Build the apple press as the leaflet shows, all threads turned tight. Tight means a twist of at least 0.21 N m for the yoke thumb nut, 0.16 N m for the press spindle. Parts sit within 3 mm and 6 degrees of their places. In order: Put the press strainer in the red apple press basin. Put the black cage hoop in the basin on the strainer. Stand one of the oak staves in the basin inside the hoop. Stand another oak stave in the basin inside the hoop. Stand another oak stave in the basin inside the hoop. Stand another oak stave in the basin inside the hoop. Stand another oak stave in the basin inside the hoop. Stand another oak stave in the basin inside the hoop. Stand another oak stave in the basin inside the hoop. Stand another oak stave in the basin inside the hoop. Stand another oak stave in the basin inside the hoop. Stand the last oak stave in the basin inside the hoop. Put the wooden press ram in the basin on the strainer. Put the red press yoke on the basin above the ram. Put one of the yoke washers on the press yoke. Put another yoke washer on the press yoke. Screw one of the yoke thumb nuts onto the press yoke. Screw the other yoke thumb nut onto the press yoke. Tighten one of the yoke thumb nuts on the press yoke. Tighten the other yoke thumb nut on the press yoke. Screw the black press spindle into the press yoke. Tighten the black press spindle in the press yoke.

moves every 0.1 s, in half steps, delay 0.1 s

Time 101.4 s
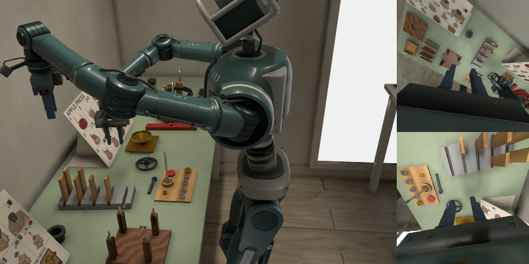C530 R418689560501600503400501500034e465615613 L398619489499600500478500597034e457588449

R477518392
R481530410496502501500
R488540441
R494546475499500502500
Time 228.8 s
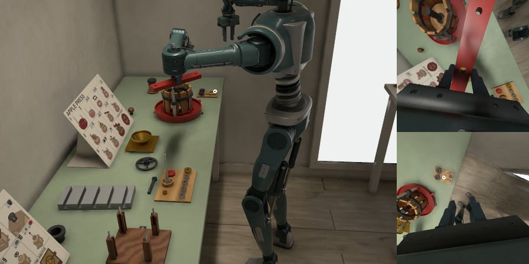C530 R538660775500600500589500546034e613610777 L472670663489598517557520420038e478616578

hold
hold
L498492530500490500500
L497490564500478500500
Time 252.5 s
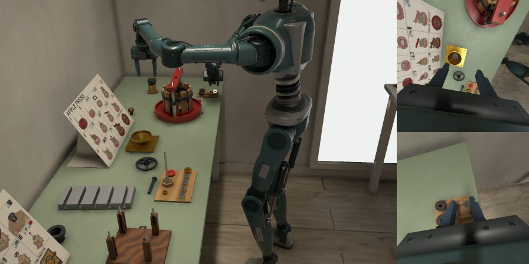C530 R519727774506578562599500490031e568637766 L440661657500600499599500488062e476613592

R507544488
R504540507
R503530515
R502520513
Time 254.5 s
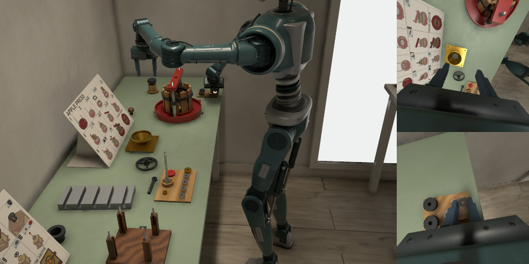C530 R520736775508579561599498490021e567643763 L440661657500600499599500488062e476613591

hold
R503488501498502501500
R502462499496504501500
R491432494491508501500
R481412486487512502500e506448520
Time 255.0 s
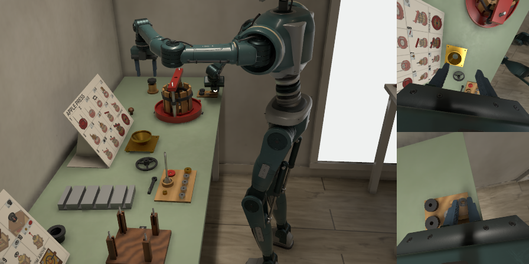C530 R520731775508580559599499488021e569639766 L440661657500600499599500488062e476613591

R469404478481516503500
R457404471477520505500
R447408463474522505500
R440412460473524506500
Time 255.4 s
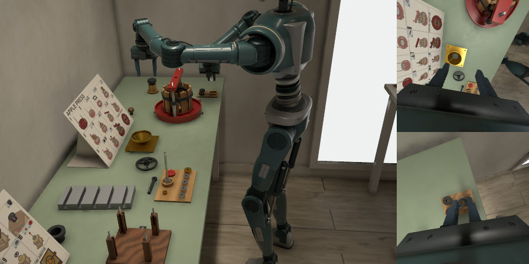C530 R514713770511587548598499478021e569631768 L440661657500600499599500488062e476613591

R434416457472524509500
R430418455472524511500
R427420454473524513500
R426424453475524514500
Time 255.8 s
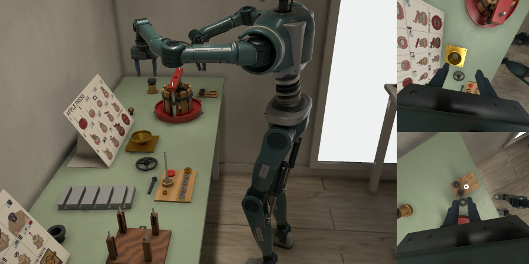C530 R500695761512596526592499461021e563625765 L440661657500600499599500488062e476613591

R423424452478522514500
R422426453478522514500
R424438457482518512500
R429458458486514512500
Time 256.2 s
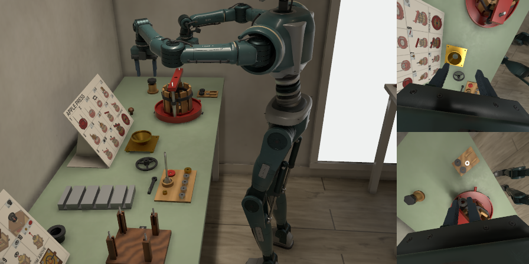C530 R483678751506600507584499446021e554620759 L440661657500600499599500488062e476613591

R447488470491510508500
R474520486
R494532499
R501518502
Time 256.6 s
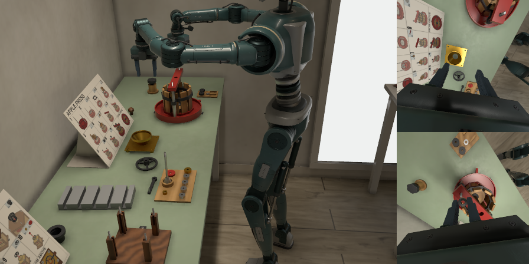C530 R472676745501600500580499440021e546620751 L440661657500600499599500488062e476613591

hold
hold
hold
hold
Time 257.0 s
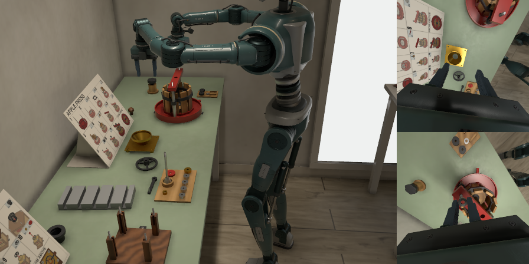C530 R472677745500600500580500440021e546620752 L440661657500600499599500488062e476613591

R498512501
R494522502
R493528500502500499500
R493524500
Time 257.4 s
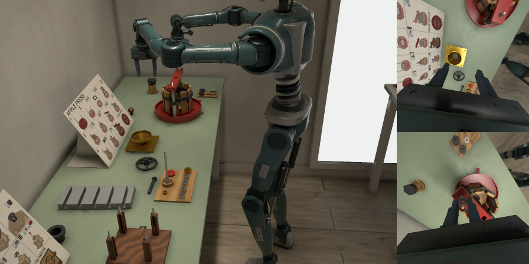C530 R471681745501600500580499440021e545622750 L440661657500600499599500488062e476613591

R496520501
R498514501
R500512500
R500510500
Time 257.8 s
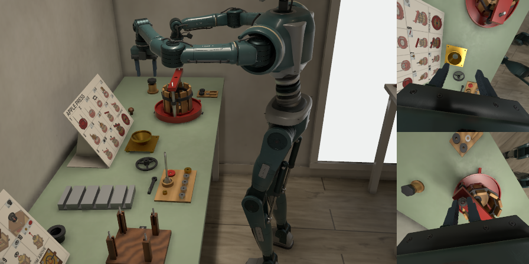C530 R471684745501600500580499440021e545624749 L440661657500600499599500488062e476613591

hold
hold
R499500498
hold
hold
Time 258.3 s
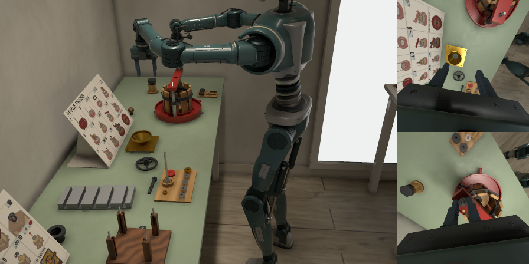C530 R471685745501600500580500440021e545624749 L440661657500600499599500488062e476613591

hold
R500506500
R500512500
R500514500501500497500
R500512500
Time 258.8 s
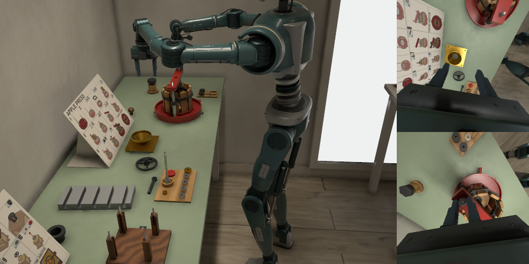C530 R471686745501600500580500440021e544625749 L440661657500600499599500488062e476613591

R500508500
hold
hold
hold
R500500500500500500511
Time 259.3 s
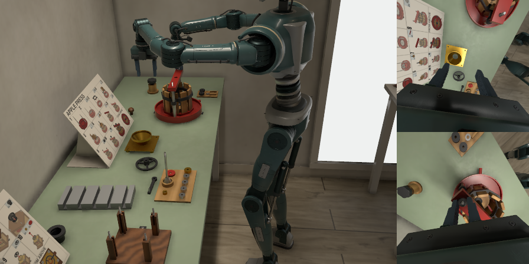C530 R471688745502600501580499440021e544626748 L440661657500600499599500488062e476613591

hold
hold
hold
R500484500
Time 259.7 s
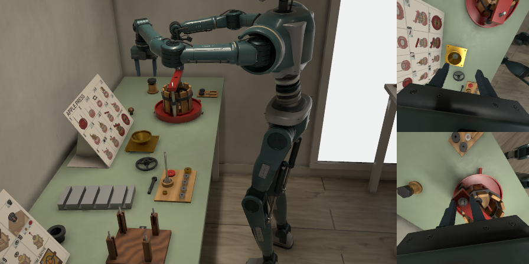C530 R471688745502600501580499440032e544626748 L440661657500600499599500488062e476613591

R502456499
R517446511500484500500
R544462531500460500500
R563488545498444501500
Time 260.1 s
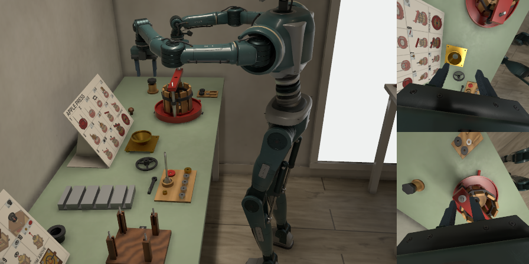C530 R473680746502600501585499447032e545622750 L440661657500600499599500488062e476613591

R566506546498438501500
R560518540499436498500
R556522538499436498500e554504539
R552526535497436499500e554504534
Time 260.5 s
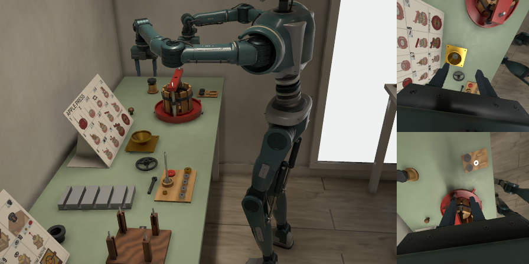C530 R488682757500600501600500496032e562622765 L440661657500600499599500488062e476613591

R551530534497436499500e550508529
R546534530499436498500e546512523
R542536528500436500500e539508520
R538542525500436500500e534510516
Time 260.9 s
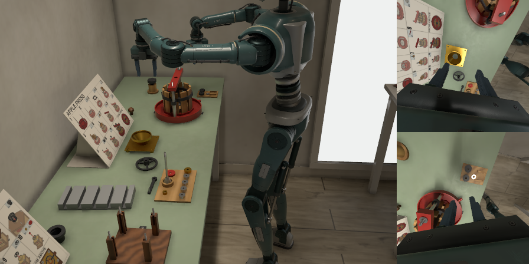C530 R497688763500600500593500537032e570624769 L440660657500600499599500488062e476613591

R535548525497436499500
R530554521497436499500
R525560517499436498500
R520566513500436500500
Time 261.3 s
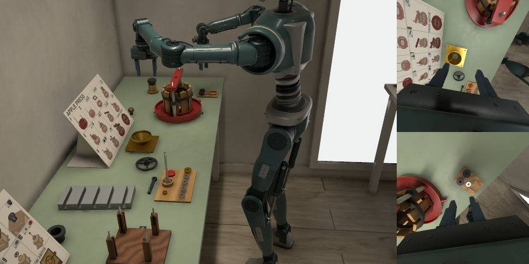C530 R504699768500600499566501575032e576627772 L440660657500600499599500488062e476614591

R518572512498436501500
R514580510499440498500
R506586506499444498500
R501580502500458500500
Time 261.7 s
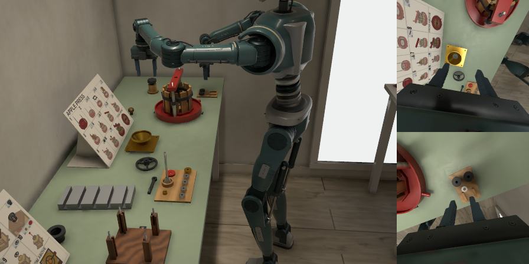C530 R508715770501600499526501597032e577633771 L440660657500600499599500488062e476614591

R501564502501480502500
R500542500
R500518500500500500500
hold
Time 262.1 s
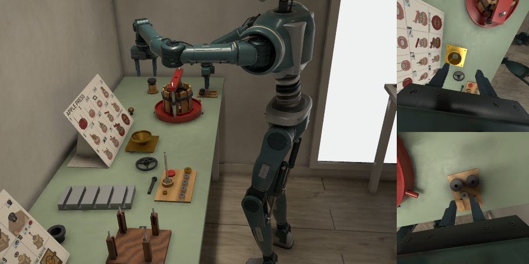C530 R508727770501600499512501599032e575639768 L440661657500600499599500488062e476614591

hold
hold
hold
R502518503501500502500
R503536508
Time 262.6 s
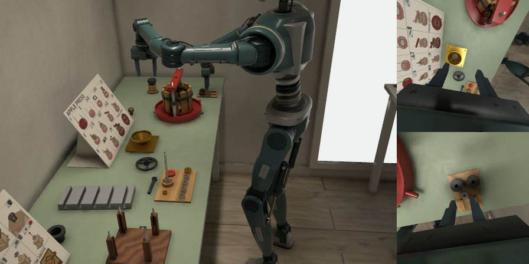C530 R508727770501600499512501599032e575640768 L440661657500600499599500488062e476614591

R502544506
R499538503
R500530500
R502520499
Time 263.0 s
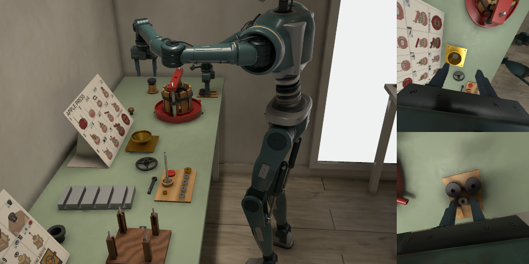C530 R508736771501600499512501599032e573644766 L440661657500600499599500488062e476614591

R500510500
hold
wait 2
R500500500
R500502500
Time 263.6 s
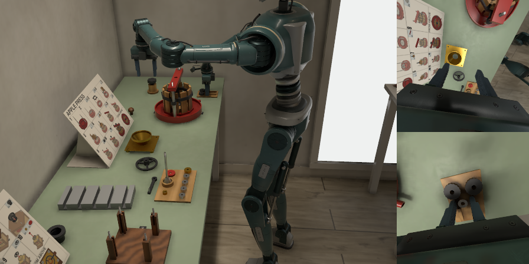C530 R508738771500600499512501599032e572645765 L440660657500600499599500488062e476614591

hold
hold
hold
R500502500500500500468
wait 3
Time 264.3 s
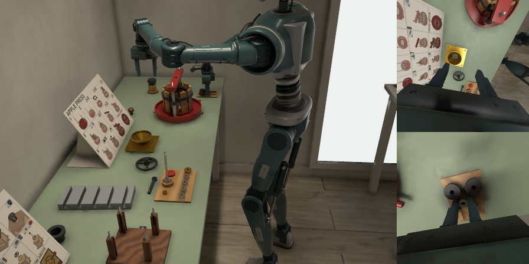C530 R508738771500600499512501599021e572645765 L440661657500600499599500488062e476614591

R502486499500498500500 L496500486
R501458497 L491498461
R495424492500496500500 L487496437
R490400480500492500500 L484496424
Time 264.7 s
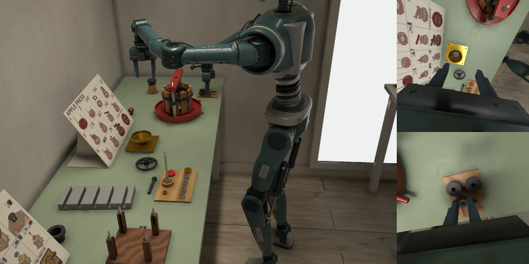C530 R508732771500600499511501599021e574643766 L439660652500600499599500488062e476614588

R480392465500488500500 L483498427502500499500
R472396449500486500500e488452508 L486500442
R466404436499484498500e473456499 L491500465
R459412426499484498500 L497498485
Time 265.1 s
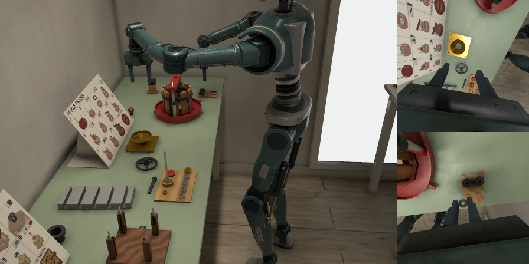C530 R503709762500600500502500600021e575633770 L436660638500600500599500488062e478614577

R455422420500484500500
R450430413500482500500
R449438407500482500500
R448442405500482500500
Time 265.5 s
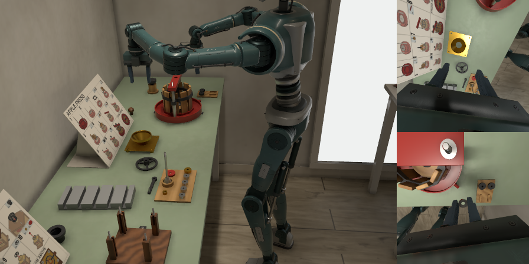C530 R493693744500600500489500599021e565626767 L436660637500600500599500488062e479614576

R445446405500482500500
R444450403500482500500
R444454400498482501500
R444454400498484501500
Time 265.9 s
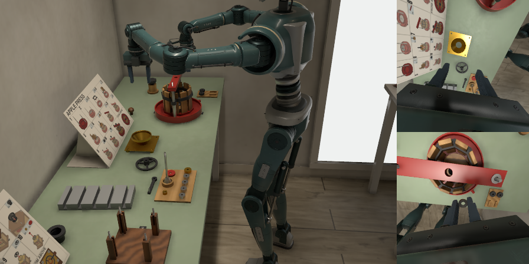C530 R481682724500600499476501597021e551622756 L436660637500600500599500488062e479614576

R444456400500484500500
R443458399500486500500
R445468402501488502500
R448484410501488502500
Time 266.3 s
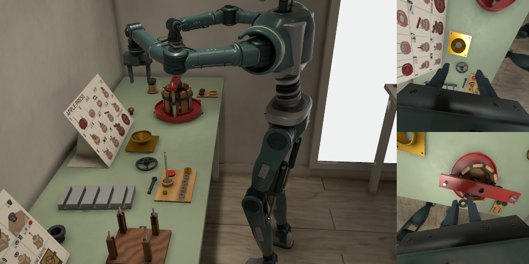C530 R468672699501600499464501593021e534617734 L436660637500600500599500488062e479614576

R462506434499492503500
R482530469
R497534495
R501520502
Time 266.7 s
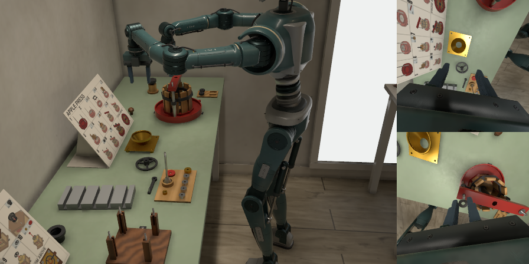C530 R463675690500600499461501592021e530618723 L436660637500600500599500488062e479614576

R500506500
L499502498
hold
hold
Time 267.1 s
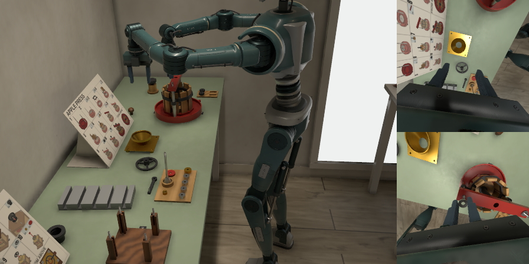C530 R463677690499600499461501592021e530619724 L436660637500600500599500488062e479614576

hold
R501512502501500497500
R502524503
R504530502
R505528504499500498500
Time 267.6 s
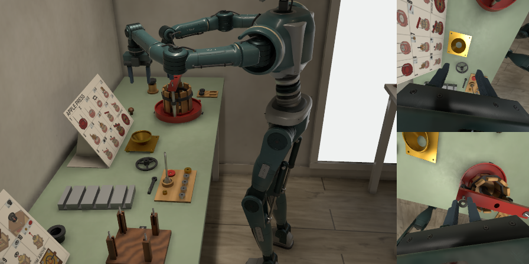C530 R463679691501600499461501592021e530620723 L436660637500600500599500488062e479614576

R502522503
R500514500
R499510498
R500512500
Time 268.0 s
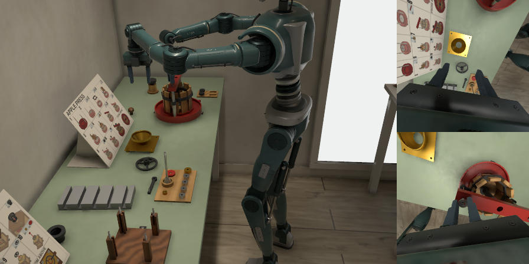C530 R464684691502600498461502592021e531623723 L436660637500600500599500488062e479614576

hold
hold
hold
R497506499
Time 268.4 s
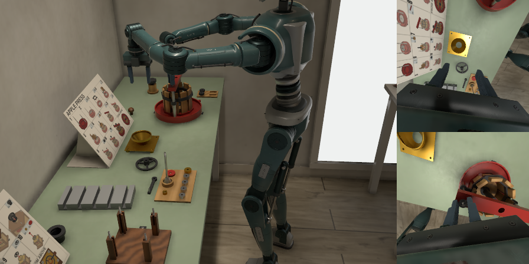C530 R464685691502600499461502592021e531624723 L436660637500600500599500488062e479614576

R497512499501500502500
R497516499
R497514499
R497510499
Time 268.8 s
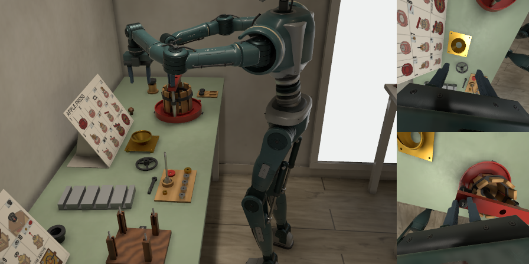C530 R464688691501600499461501592021e531625723 L436660637500600500599500488062e479614576

hold
hold
hold
R500500500500500500500
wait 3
R500500500500500500523
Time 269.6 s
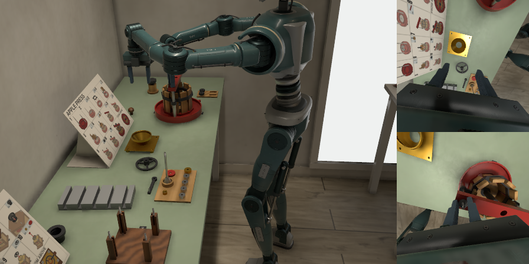C530 R464688691501600499461501592021e531625723 L436660637500600500599500488062e479614576

hold
hold
hold
hold
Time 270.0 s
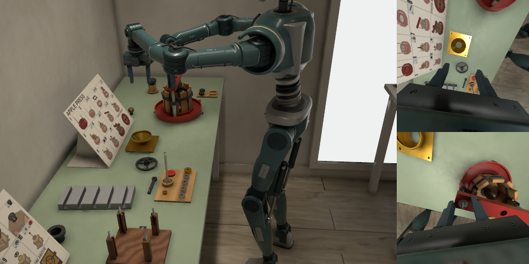C530 R464688691501600499461501592044e531625723 L436660637500600500599500488062e479614576

hold
R499490498
R499464498
R510446508501504502500
R540454531501514502500
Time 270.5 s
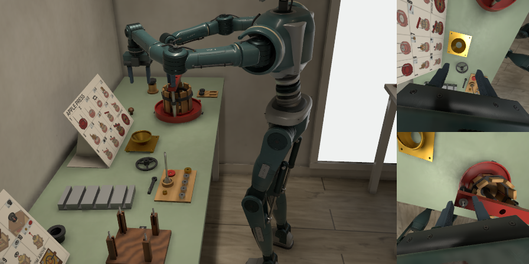C530 R464685691501600499461501592044e530624723 L436660637500600500599500488062e479614576

R568476553500526500500
R586500566499534498500
R591516570499540498500
R592526571500544500500
